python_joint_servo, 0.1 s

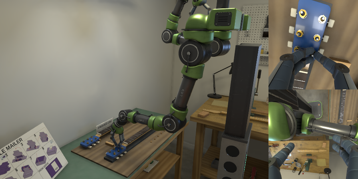R joints 14 93 114 9 104 -9, 221 -274 1747, -17 4 -98, 99 0 -17, 90, tips 0 -54 146, 12 53 147, -12 53 147. L joints -6 7 80 -11 -48 -163, 575 180 930, -1 0 -100, 99 11 -1, 0, tips 0 10 145, 12 -6 146, -12 -6 146. Torso joints 835. Base. Camera -215 1189 1672, 53 -81 -27, -84 -55 1
right.servo_j([0.249, 1.618, 1.992, 0.163, 1.812, -0.152])
right.gripper.move(0.090)
right.move_thumb(0.000, -0.054, 0.146)
right.move_index(0.012, 0.053, 0.147)
right.move_middle(-0.012, 0.053, 0.147)
left.servo_j([-0.113, 0.129, 1.389, -0.191, -0.845, -2.838])
left.gripper.move(0.000)
left.move_thumb(0.000, 0.010, 0.145)
left.move_index(0.012, -0.006, 0.146)
left.move_middle(-0.012, -0.006, 0.146)
torso.move(0.835)
base.move(0.000, 0.000, 0.000)

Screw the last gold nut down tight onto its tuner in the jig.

left.servo_j([-0.146, 0.134, 1.429, -0.378, -0.957, -2.522])
left.gripper.move(0.007)
left.move_thumb(0.000, 0.014, 0.145)
left.move_index(0.012, -0.012, 0.146)
left.move_middle(-0.012, -0.012, 0.146)
